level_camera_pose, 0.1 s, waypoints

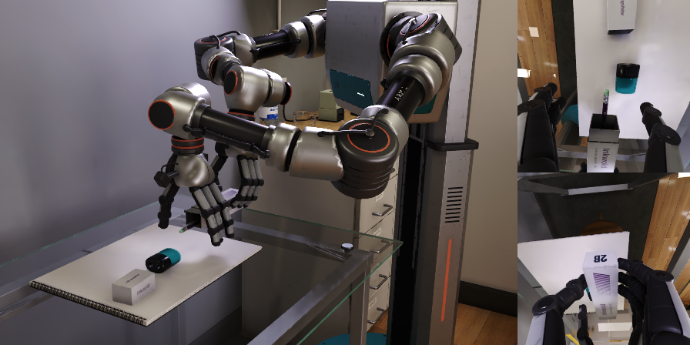R -58 397 1204, -14 97 -22, 85 0 -53, 37, tips 0 -29 145, 23 26 146, 0 26 147, -23 26 147. L -128 417 1089, 0 100 1, -85 0 52, 114, tips 0 66 148, 23 -75 146, 0 -65 149, -23 -74 146. Base. Camera 513, 0 27 96, 100 -1 0
R485599551486597478585500447037t500500500i500500500m500500500r500500500 L468604522500600501415500552114t500500500i500500500m500500500r500500500 B500500500

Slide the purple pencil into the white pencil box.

R485599551487597478585500447022t500504499i500499500m500496499r500498499 L468604522500600501415500552126t500510497i500500501m500491497r500501500
